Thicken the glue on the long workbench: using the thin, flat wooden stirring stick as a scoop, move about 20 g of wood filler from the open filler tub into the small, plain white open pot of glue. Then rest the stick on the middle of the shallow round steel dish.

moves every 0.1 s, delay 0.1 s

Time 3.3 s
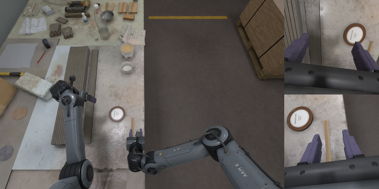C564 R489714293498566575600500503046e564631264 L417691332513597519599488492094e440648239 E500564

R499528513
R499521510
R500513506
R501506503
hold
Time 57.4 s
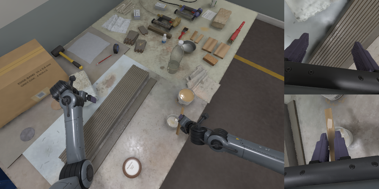C564 R563702307496581558583535456017e630610233 L421692328513597519599488492094e443648235 E500564

R529491534489478479500e489486531
R521498534491485486500
R512504532494492493500
R506507523496497497500
R503506516
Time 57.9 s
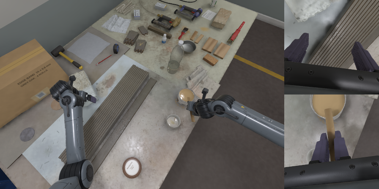C564 R576699324506590543599501485017e624605247 L421691328513597519599488492094e443648235 E500564

R501504508
R500501502
hold
hold
hold
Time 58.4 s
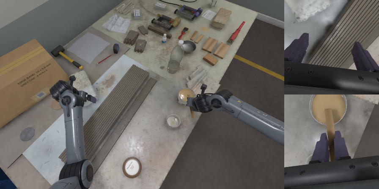C564 R577700329506591542599500485017e622605250 L421691328513597519599488492094e443648235 E500564

hold
hold
hold
hold
hold
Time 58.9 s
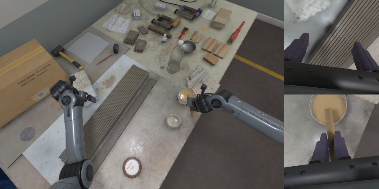C564 R577700329506591542599500485017e622605250 L421691328513597519599488492094e443648235 E500564

hold
hold
hold
hold
hold
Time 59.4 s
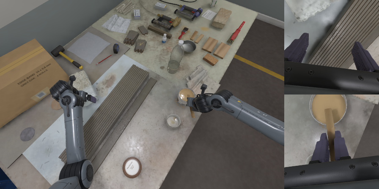C564 R577700329506591542599500485017e622605250 L421691328513597519599488492094e443648235 E500564

hold
hold
hold
hold
hold
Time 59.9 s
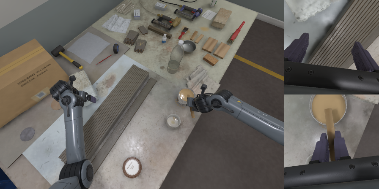C564 R577700329506591542599500485017e622605250 L421691328513597519599488492094e443648235 E500564

hold
R500502500498500501500
R500506500495500501500
R500510500491500501500
R500512500488500501500
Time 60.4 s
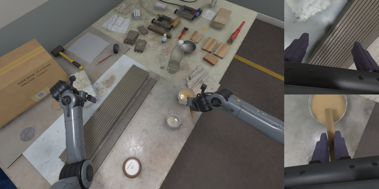C564 R577702329506592539599500485017e621606251 L421692328513597519599488492094e443648235 E500564

R500513504489500502500
R501514508492500501500
R502514511495500500500
R502513515
R502512517
